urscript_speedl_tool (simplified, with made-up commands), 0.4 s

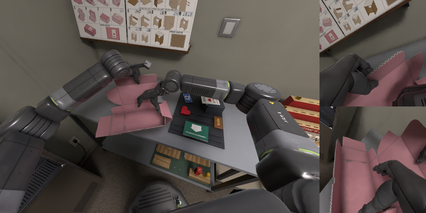R -57 437 396, -5 100 0, -93 -5 36, 96, tips 15 -12 123, 21 105 124, 4 107 125, -12 107 122, -28 104 102. L -111 325 489, 11 96 25, 4 25 -97, 0, tips 15 -40 124, 20 -53 124, 5 -51 125, -13 -49 122, -27 -49 108. Base. Head -12 44. Camera 1381, 1 73 68, 100 -1 0

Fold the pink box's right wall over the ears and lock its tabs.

right: speedl(in_tool([-0.061, -0.154, -0.014, -0.17, 0.09, 0.70]), a=5)
right: rq_move(0)
right: set_thumb([0.000, 0.000, 0.000])
right: set_index([0.000, 0.000, 0.000])
right: set_middle([0.000, 0.000, 0.000])
right: set_ring([0.000, 0.000, 0.000])
right: set_little([0.000, 0.000, 0.000])
left: speedl(in_tool([0.001, 0.000, 0.000, 0.00, 0.00, 0.00]), a=5)
left: rq_move(255)
left: set_thumb([0.000, 0.000, 0.000])
left: set_index([0.000, 0.000, 0.000])
left: set_middle([0.000, 0.000, 0.000])
left: set_ring([0.000, 0.000, 0.000])
left: set_little([0.000, 0.000, 0.000])
set_base([0.000, 0.000, 0.000])
set_head([0.00, 0.00])
